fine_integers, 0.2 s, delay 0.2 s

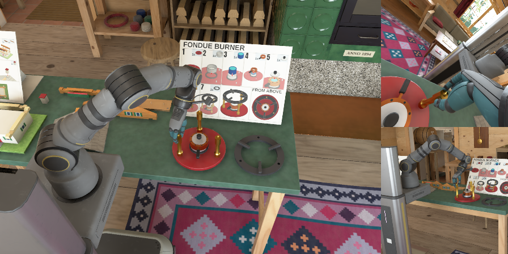R 285 -259 108, 0 0 -100, -92 39 0, 9, tips 13 25 105, 13 55 105, 5 37 53. Base. Camera -402 -422 936, 66 12 -74, 14 -99 -3
28540,-25912,10848,17289,-26187,-2,876,1295,2485,10474,1290,5507,10546,507,3735,5275,0,0,0

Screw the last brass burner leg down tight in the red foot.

28552,-25850,10858,24885,-19177,-10,1197,1195,2285,10474,1327,5712,10553,506,3739,5382,16,13,3
